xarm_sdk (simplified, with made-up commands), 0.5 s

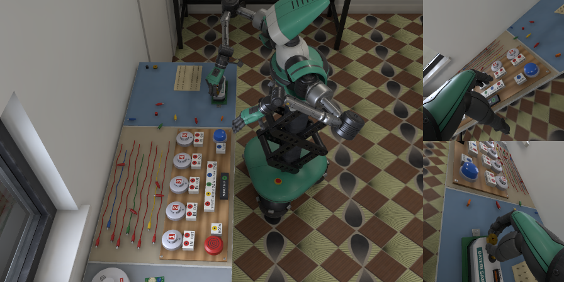R 410 -50 67, -1 0 -100, 75 66 -1, 18, tips 15 31 124, 24 63 125, 7 65 125, -10 42 56, -22 42 51. L 359 375 245, 0 0 -100, -97 26 0, 96, tips 15 12 123, 21 -106 124, 4 -106 125, -13 -107 122, -28 -104 102. Base. Camera 708 1504 1563, -10 -63 -77, -98 20 -4
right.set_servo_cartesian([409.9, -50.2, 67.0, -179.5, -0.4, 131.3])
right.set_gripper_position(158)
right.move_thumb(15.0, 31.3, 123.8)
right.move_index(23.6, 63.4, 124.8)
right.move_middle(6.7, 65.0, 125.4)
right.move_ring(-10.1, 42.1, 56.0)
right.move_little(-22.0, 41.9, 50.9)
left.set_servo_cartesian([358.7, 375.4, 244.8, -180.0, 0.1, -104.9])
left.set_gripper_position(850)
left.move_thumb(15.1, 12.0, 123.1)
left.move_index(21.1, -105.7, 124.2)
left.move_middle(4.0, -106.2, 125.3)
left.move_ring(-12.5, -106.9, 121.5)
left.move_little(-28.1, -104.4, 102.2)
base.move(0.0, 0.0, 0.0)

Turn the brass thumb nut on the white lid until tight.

right.set_servo_cartesian([411.3, -50.2, 67.3, -180.2, 0.0, 119.9])
right.set_gripper_position(27)
right.move_thumb(16.3, 39.4, 121.9)
right.move_index(22.6, 58.7, 123.7)
right.move_middle(5.7, 58.0, 123.3)
right.move_ring(-10.1, 42.8, 55.9)
right.move_little(-21.5, 41.5, 51.1)
left.set_servo_cartesian([358.8, 375.3, 245.0, -179.9, 0.1, -104.9])
